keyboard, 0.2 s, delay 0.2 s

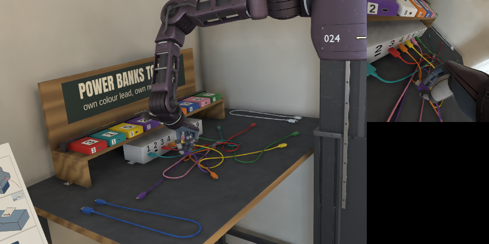R -31 434 1148, 0 100 0, 61 0 79, 11, tips 13 27 105, 20 50 105, 6 50 105, -8 36 47, -18 35 43. Base. Camera 1322, -2 29 96, 100 9 0

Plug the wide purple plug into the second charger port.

> x11
